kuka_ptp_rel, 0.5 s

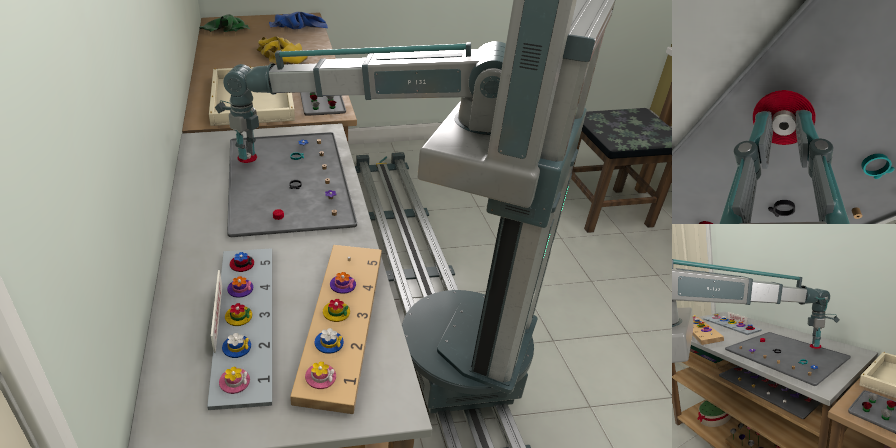R joints -14 83 112 113 0 -83 21, 710 160 51, 0 0 -100, -13 -99 0, 22. Torso joints 656. Base. Camera -261 1426 944, 38 -71 -59, -89 -46 0

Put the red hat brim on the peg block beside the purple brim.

PTP_REL {A1 -6.38, A2 3.48, A3 -34.2, A4 -34.2, A5 -0.12, A6 -3.30, A7 1.61}
GRIP(0.0)
